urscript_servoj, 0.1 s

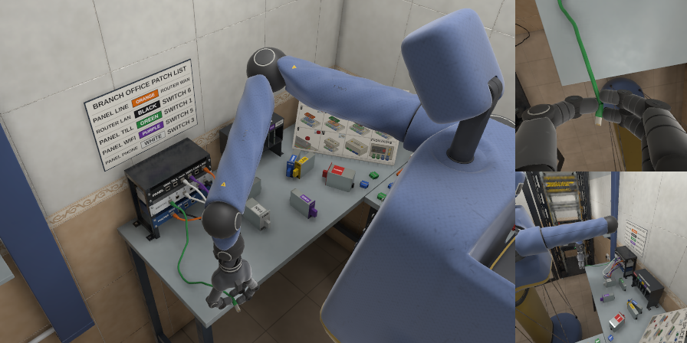R joints 93 -8 -115 116 -67 -8 -44, 432 198 63, 2 -3 -100, -24 -97 2, 2, tips 0 -15 158, 15 6 160, -15 12 160. Torso joints 885. Base. Camera -125 637 1205, 54 -51 -67, -69 -73 1
servoj([1.6242, -0.1440, -2.0149, 2.0166, -1.1739, -0.1442, -0.7755])
rq_move(252)
set_thumb([0.000, -0.015, 0.158])
set_index([0.015, 0.006, 0.160])
set_middle([-0.015, 0.012, 0.160])
set_torso([0.885])
set_base([0.000, 0.000, 0.0000])

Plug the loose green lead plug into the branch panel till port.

servoj([1.6253, -0.1027, -1.9931, 2.0280, -1.1589, -0.1370, -0.7466])
rq_move(255)
set_thumb([0.000, -0.008, 0.155])
set_index([0.015, 0.000, 0.157])
set_middle([-0.015, 0.006, 0.158])
set_base([0.000, 0.000, -0.0002])
